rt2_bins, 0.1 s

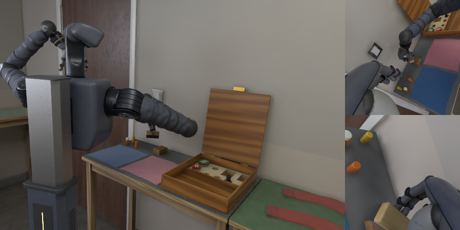R 530 -185 135, -2 -27 -96, 97 21 -8, 29, tips 14 13 124, 24 57 125, 6 57 126, -10 43 56, -22 42 51. L 300 181 483, -1 -4 -100, -47 88 -3, 96, tips 15 12 123, 21 -106 124, 4 -106 125, -13 -107 122, -28 -104 102. Base. Camera -856 -607 564, 95 21 -22, 23 -97 6

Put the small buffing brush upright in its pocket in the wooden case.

0 120 112 129 128 128 135 215 128 128 128 128 128 128 128 128 128 128 128 128 128 128 128 128 128 128 128 128 128 0 128 128 128 128 128 128 128 128 128 128 128 128 128 128 128 128 128 128
